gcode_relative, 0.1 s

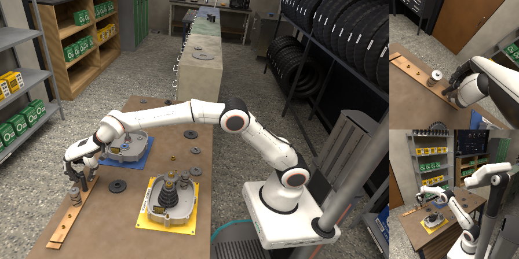R 878 -103 87, 3 0 -100, 99 -13 3, 26, tips 21 43 176, 33 89 178, 9 90 178, -14 57 94, -31 56 85. Base. Camera 612 631 839, -18 -80 -57, -98 15 10

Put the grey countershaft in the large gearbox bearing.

G91 G1 X-0.3 Y0.4 Z-4.1
